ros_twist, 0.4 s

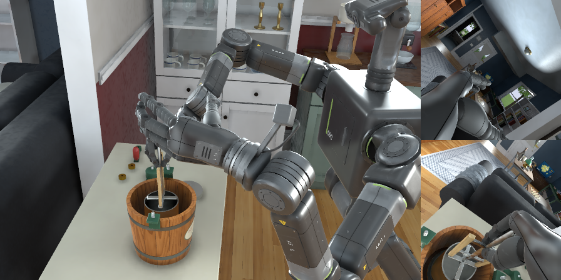R 551 -62 320, 7 -1 -100, 98 -17 7, 2, tips 16 37 124, 25 53 126, 8 55 125, -10 43 56, -22 41 51. L 504 303 679, 25 -96 16, -96 -27 -11, 96, tips 15 12 123, 21 -106 124, 4 -106 125, -13 -107 122, -28 -104 102. Base. Camera 517 924 964, -9 -86 -50, -100 9 4

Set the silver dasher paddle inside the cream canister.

right_twist: {linear: {x: -0.001, y: -0.001, z: -0.034}, angular: {x: 0.00, y: 0.00, z: 0.00}}
right_gripper: {position: 0.000}
right_thumb: {thumb_x: 0.000, thumb_y: 0.000, thumb_z: 0.000}
right_index: {index_x: 0.000, index_y: 0.000, index_z: 0.000}
right_middle: {middle_x: 0.000, middle_y: 0.000, middle_z: 0.000}
right_ring: {ring_x: 0.000, ring_y: 0.000, ring_z: 0.000}
right_little: {little_x: 0.000, little_y: 0.000, little_z: 0.000}
left_twist: {linear: {x: 0.000, y: 0.000, z: 0.000}, angular: {x: 0.00, y: 0.00, z: 0.00}}
left_gripper: {position: 0.096}
left_thumb: {thumb_x: 0.000, thumb_y: 0.000, thumb_z: 0.000}
left_index: {index_x: 0.000, index_y: 0.000, index_z: 0.000}
left_middle: {middle_x: 0.000, middle_y: 0.000, middle_z: 0.000}
left_ring: {ring_x: 0.000, ring_y: 0.000, ring_z: 0.000}
left_little: {little_x: 0.000, little_y: 0.000, little_z: 0.000}
cmd_vel: {linear: {x: 0.000, y: 0.000}, angular: {z: 0.000}}
